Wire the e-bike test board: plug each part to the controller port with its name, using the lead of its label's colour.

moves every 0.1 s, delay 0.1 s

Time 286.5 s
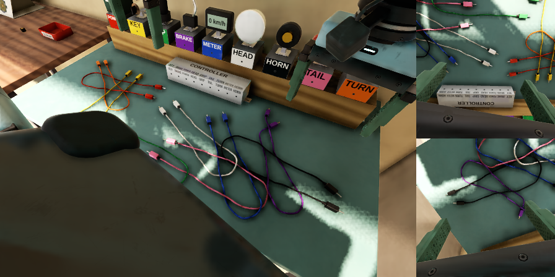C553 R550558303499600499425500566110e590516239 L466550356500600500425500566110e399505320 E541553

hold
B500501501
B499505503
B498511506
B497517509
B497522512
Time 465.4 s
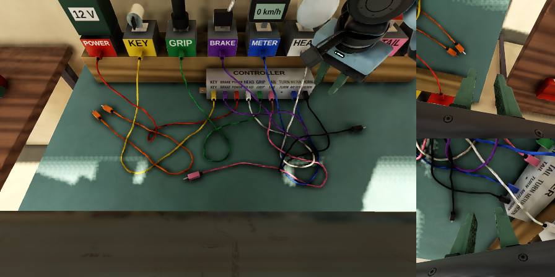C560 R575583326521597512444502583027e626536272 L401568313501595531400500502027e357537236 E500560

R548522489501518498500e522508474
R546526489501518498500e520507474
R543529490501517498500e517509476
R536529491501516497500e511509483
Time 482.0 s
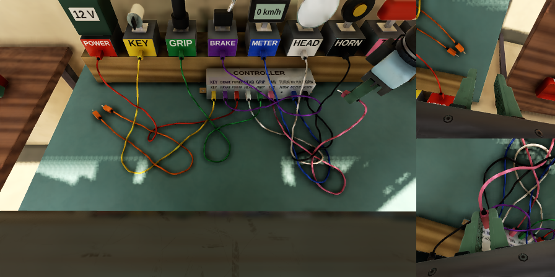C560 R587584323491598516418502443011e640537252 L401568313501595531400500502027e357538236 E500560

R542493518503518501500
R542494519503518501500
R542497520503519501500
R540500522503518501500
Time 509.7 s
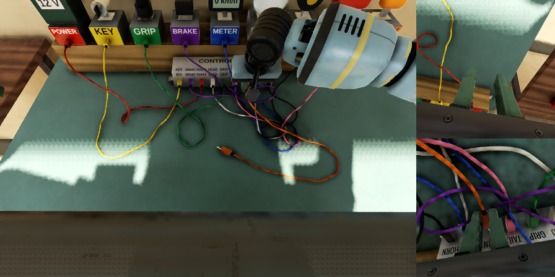C560 R531608351500595530400500501011e596550293 L401568313501595531400500502027e357537236 E500560

R500500511
R500500508
hold
hold
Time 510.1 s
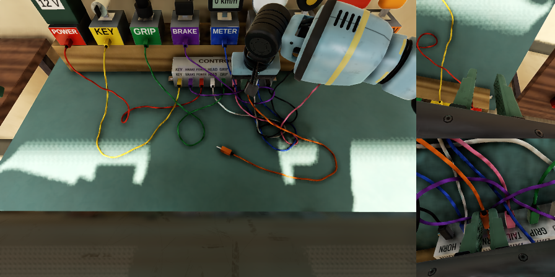C560 R531608354500596529400500501011e594551294 L401568313501595531400500502027e357537237 E500560

hold
R500501512503500500500
R500501518504500500500
R500501520505500500500
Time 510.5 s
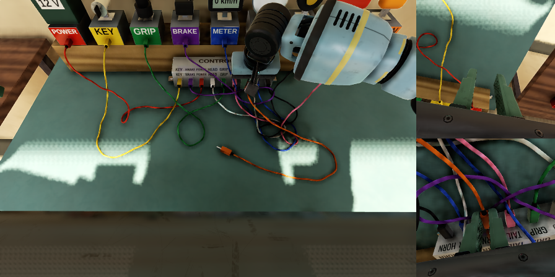C560 R531608355501596529400500501011e593551295 L401568313501595531400500502027e357538237 E500560

R501501522
R501501521506500501500e498497501
R501501517505500501500
R501500507502500501500
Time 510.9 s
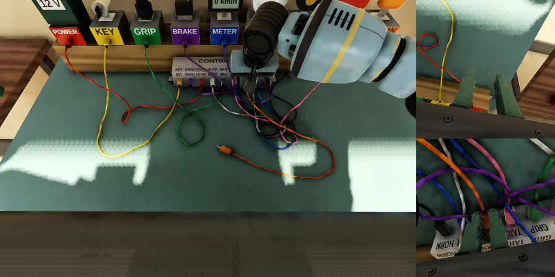C560 R531609357501595530400501501011e592550295 L401568313501595531400500502027e357538237 E500560

R501500498500499501500
R500499496500499500500
R500499496
hold
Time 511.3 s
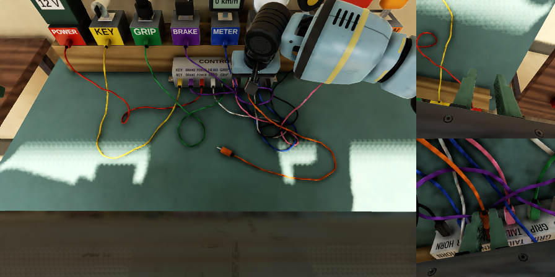C560 R532608355500595530400500501011e594550293 L401568313501595531400500502027e357537236 E500560

hold
R500499500
R500499504499500500510
R500500504500500500509
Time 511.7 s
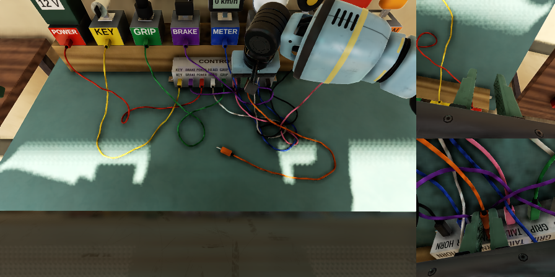C560 R531608356500596529400500501015e593550294 L401568313501595531400500502027e357538237 E500560

hold
R501501501
hold
hold
R501490499
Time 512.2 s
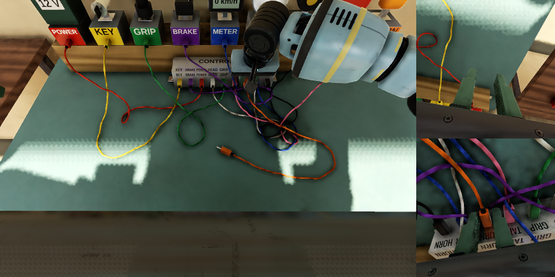C560 R531608356500596530400500501020e593550294 L401568313501595531400500502027e357537236 E500560

R501478497
R500466494
R499458491e505478500
R499452487499497500500e507473499
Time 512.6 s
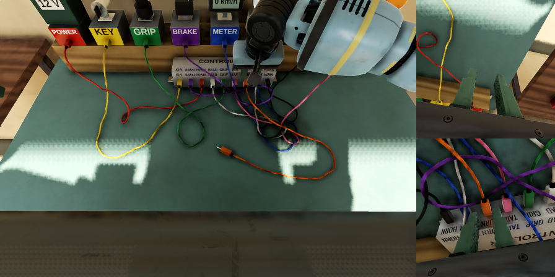C560 R532598355500595530400500501020e595544294 L401568313501595531400500502027e357537236 E500560

R499454482498493500507
R496470475498488499500
R492486469498483499500
R490500466498481500500
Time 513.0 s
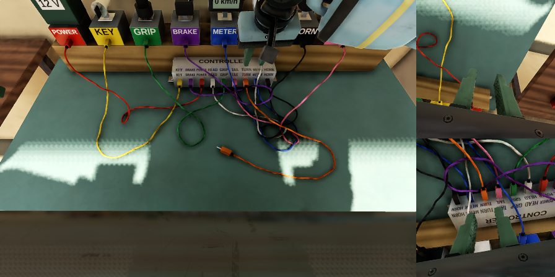C560 R530582346497596528401501487027e599537292 L401568313501595531400500502027e357537236 E500560

R489508466498481500500
R489517465498481500500e508507496
R488521465499481500500e508509496
R488523466500481500500e507512496
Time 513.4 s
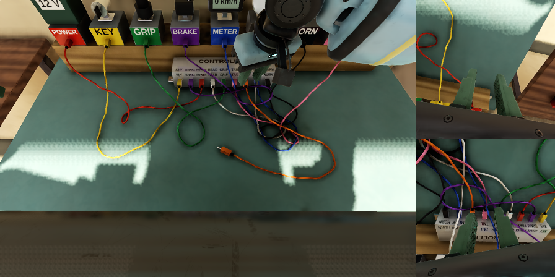C560 R525586331490597524408500460027e603540290 L401568313501595531400500502027e357538236 E500560

R487524466500481501500e504512497
R487521466500481501500e504512497
R488517467500481501500e502510498
R488512467500481501500e502509498
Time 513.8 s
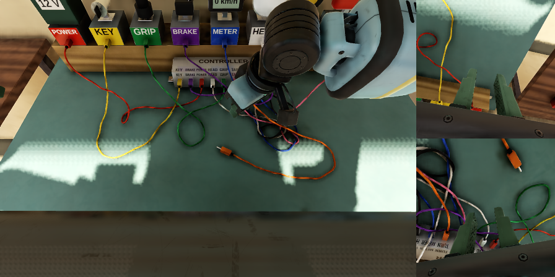C560 R520595316482596521424500436027e605545289 L401568313501595531400500502027e357538236 E500560

R489511468501481501500e502510498
R490514473501483502500e502510498
R493518479501485501500
R497519489501489501500
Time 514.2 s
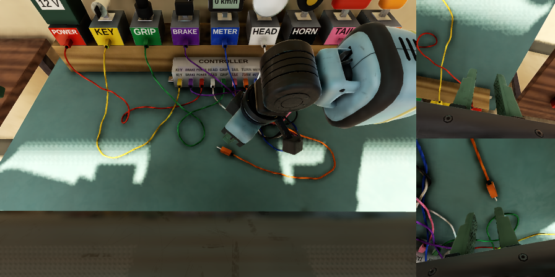C560 R515601304475596516443499418027e606549288 L401568313501595531400500502027e357537236 E500560

R499518495500494501500
R500512499
R500504500
hold
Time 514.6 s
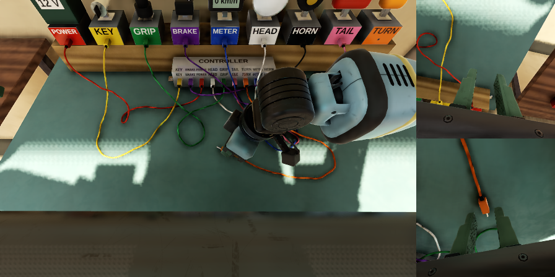C560 R515607302473595515450499413027e606553287 L401568313501595531400500502027e357537236 E500560

hold
R501507500500498500500
R501514500
R501517500500498500500
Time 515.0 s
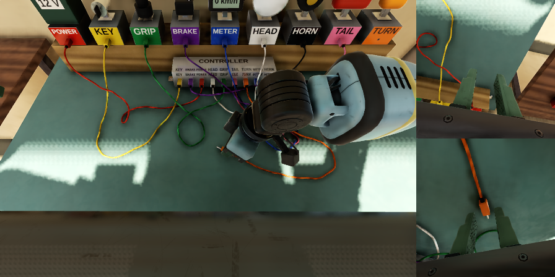C560 R515610302473595514451499413027e606554287 L401568313501595531400500502027e357537236 E500560

R501514500
R501511499
R500507499
hold
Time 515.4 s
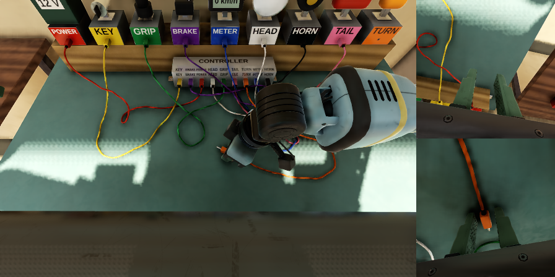C560 R515614302473595514452499412027e607557286 L401568313501595531400500502027e357537236 E500560

R500502501
R500502501500500500473
hold
hold
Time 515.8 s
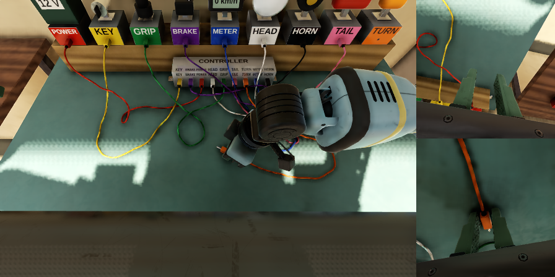C560 R515614302473595514452499412012e607557286 L401568313501595531400500502027e357537236 E500560

hold
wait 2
R499492500
R500480500500501500500
R504466502500505499500e502479503
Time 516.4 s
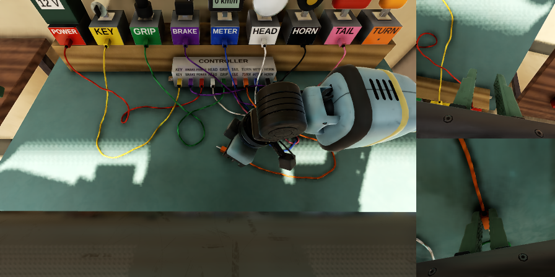C560 R515610302473595514452499412011e607555286 L401568313501595531400500502027e357537236 E500560

R511461505499509499500e505473501
R524464511499511499500e517477493
R538472517499512499500e529483483
R547481521499513499500e533487477
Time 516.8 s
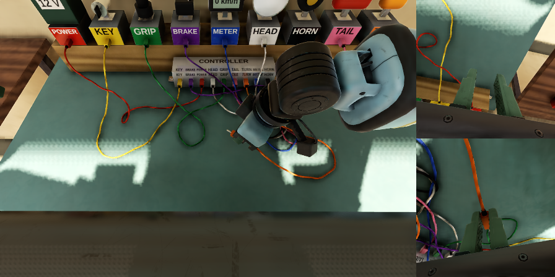C560 R525596306477596517439499421011e614546283 L401568313501595531400500502027e357537236 E500560

R550486522499513499500
R550491522499513499500
R550491523499512499500
R551492523500513499500
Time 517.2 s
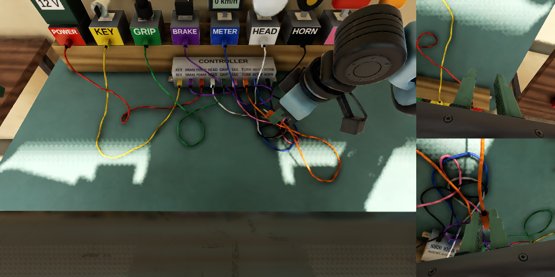C560 R547591315481596519425499434011e627543272 L401568313501595531400500502027e357537236 E500560

R550492522500513499500
R550492522500513499500e516493479
R551492523500513499500e515493480
R551493523501513500500e512495482
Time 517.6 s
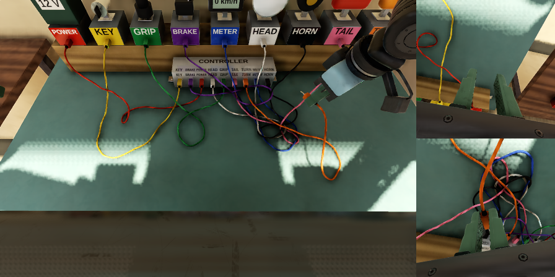C560 R568587325486596523414499449011e634540262 L401568313501595531400500502027e357537236 E500560

R551493522501513500500
R551491523501513500500
R551493522500513499500
R550492523501512499500
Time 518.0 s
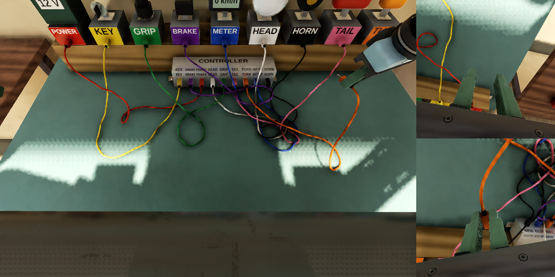C560 R590584334491596525406499467011e638539256 L401568313501595531400500502027e357537236 E500560

R550491523501512500500
R550493524501513500500e500495500
R548496526502513500500
R544501532502513500500
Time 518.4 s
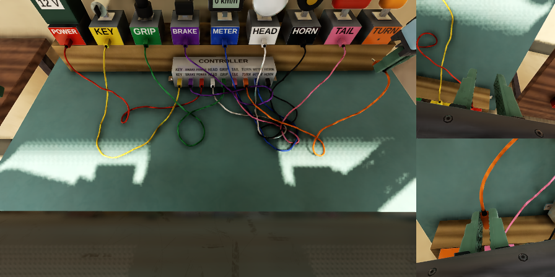C560 R611581344495596528401499485011e638538256 L401568313501595531400500502027e357537236 E500560

R539506536502512500500
R528511539502510499500
R518513538501507499500
R507512532
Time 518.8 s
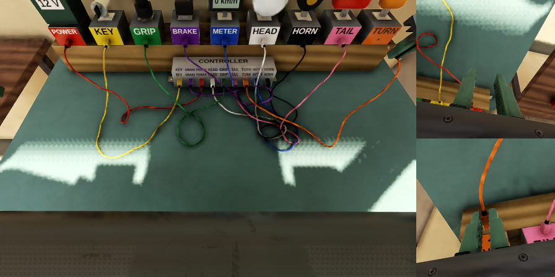C560 R625585360499595530400499499011e631540267 L401568313501595531400500502027e357537236 E500560

R502508524501501500500
R499504513
hold
hold
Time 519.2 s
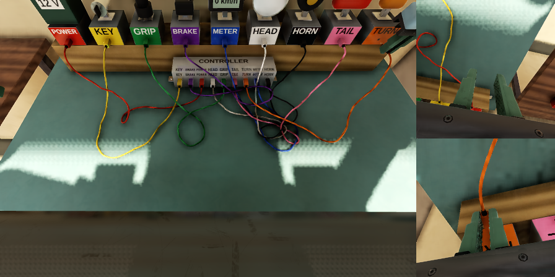C560 R625587366499595531400499500011e626541272 L401568313501595531400500502027e357537236 E500560

hold
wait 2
R500500504
R500500507
R499499508
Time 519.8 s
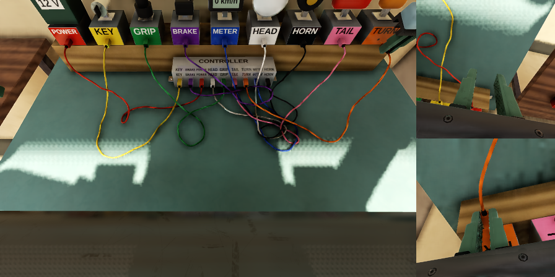C560 R625588367499595531400499500011e625541274 L401568313501595531400500502027e357537236 E500560

R500499507
R500500509500500499500
R501500510
R500499508
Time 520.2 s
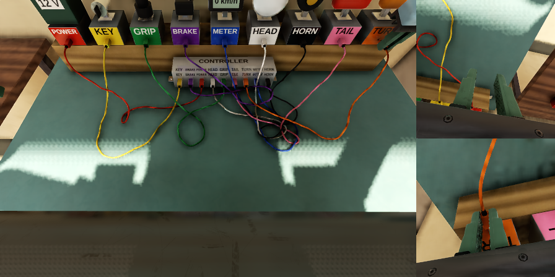C560 R625587370500595530400499500011e621540278 L401568313501595531400500502027e357537237 E500560

R500500506
hold
hold
R500500511503500500500
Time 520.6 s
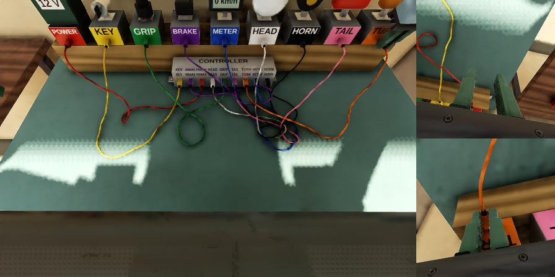C560 R625587371500596529400500500011e620540279 L401568313501595531400500502027e357538237 E500560

R500501518505500500500
R500501520506501500500
R500501521
hold
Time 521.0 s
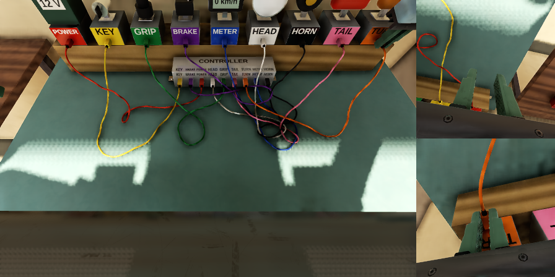C560 R625588374499595530400499500011e617541282 L401568313501595531400500502027e357538238 E500560

R501501515
R501500506503500499500e506496495
R501499497501500499500
R500499496500500500500
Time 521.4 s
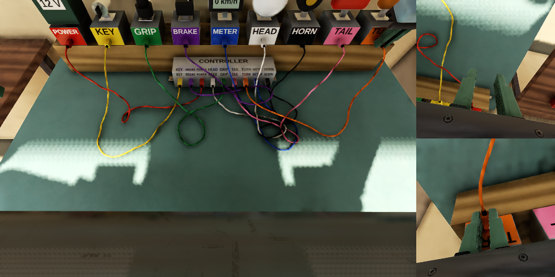C560 R625588373500595530400499500011e620539279 L401568313501595531400500502027e357537237 E500560

hold
R499499497
hold
hold
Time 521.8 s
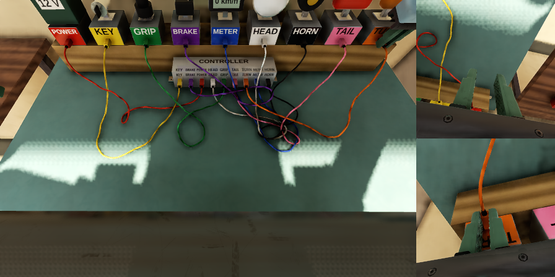C560 R625587372500595531400499501011e620539278 L401568313501595531400500502027e357537236 E500560

R500499500
R500499503499500500510
R500499503499500500509
hold
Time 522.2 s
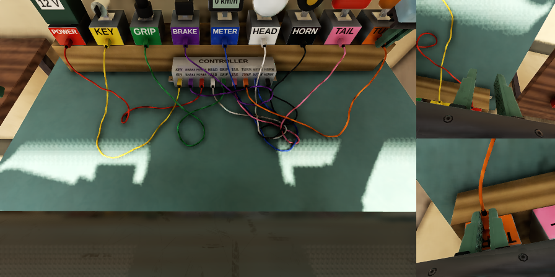C560 R625587373500595530400499501020e618539280 L401568313501595531400500502027e357537237 E500560

R500501501
hold
hold
hold
R500491496
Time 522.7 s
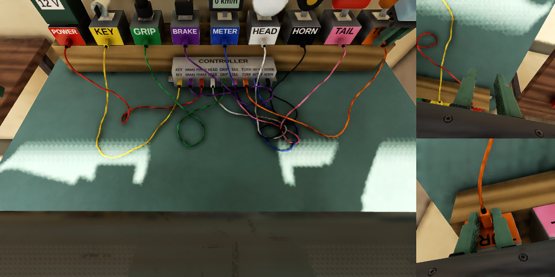C560 R625587373499595530400499500020e618539281 L401568313501595531400500502027e357537236 E500560

R500482491
R500478478
R500482465
R498486455
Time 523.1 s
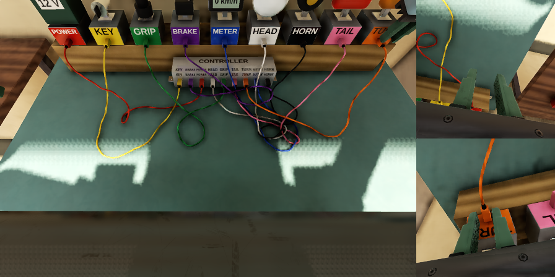C560 R625580367500595530400500501020e627537272 L401568313501595531400500502027e357537236 E500560

R492490451500500500507e533497457
R487491449e529498456
R483491450500500501500e524499458
R481492450e519499463
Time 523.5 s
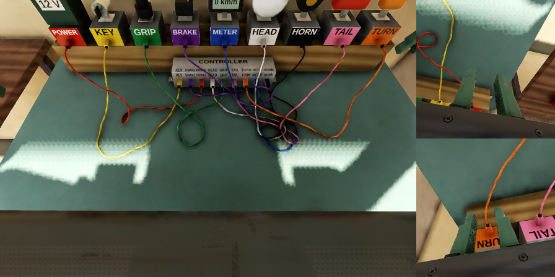C560 R621576346501595531400500501027e639537254 L401569313501595531400500502027e357538236 E500560

R480490450e516498464
R479490451e513498466
R479491452500501500500
R480492455
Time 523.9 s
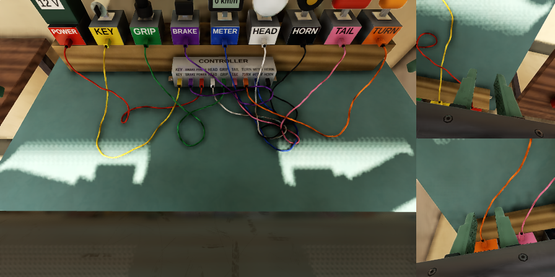C560 R613571325501595531400500501027e645536239 L401568313501595531400500502027e357537236 E500560

R482493460
R486494469
R490495478
R494498488
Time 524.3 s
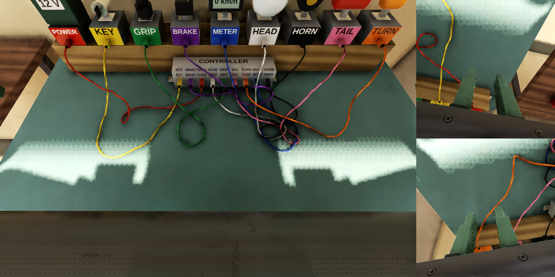C560 R606568310501595531400501502027e646536231 L401568313501595531400500502027e357537236 E500560

hold
hold
hold
R500500500
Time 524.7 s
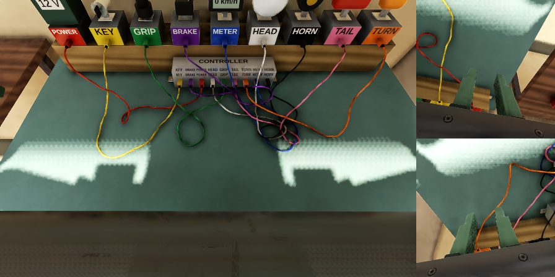C560 R605568308501595531400501502027e647536230 L401568313501595531400500502027e357537236 E500560

hold
hold
hold
hold
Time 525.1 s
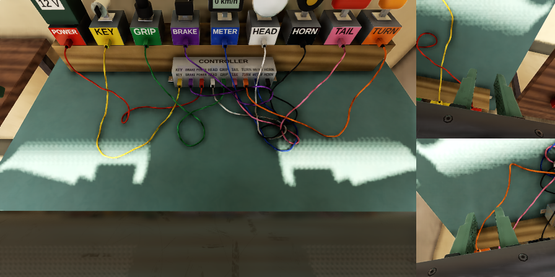C560 R605568308501595531400501502027e647536230 L401568313501595531400500502027e357537236 E500560

hold
hold
hold
hold
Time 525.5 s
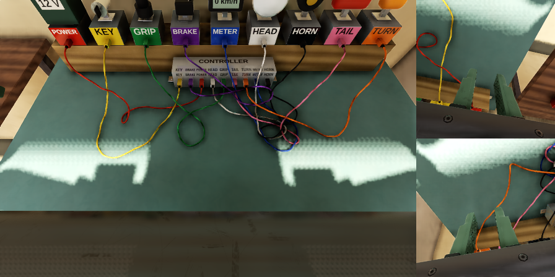C560 R605568308501595531400501502027e647536230 L401568313501595531400500502027e357537236 E500560

done
